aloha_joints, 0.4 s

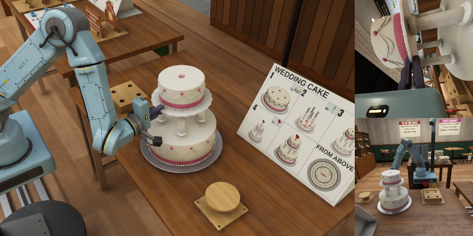R joints 26 44 -30 125 86 122 71, 516 -288 215, 99 13 1, 1 -1 -100, 4. Torso joints 453. Camera 114 -970 854, 43 63 -65, 82 -57 -1
[0.457, 0.760, -0.530, 2.188, 1.504, 2.125, 1.247, 0.06, 0.453]

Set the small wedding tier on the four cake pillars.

[0.469, 0.768, -0.513, 2.187, 1.498, 2.148, 1.222, 0.00, 0.453]
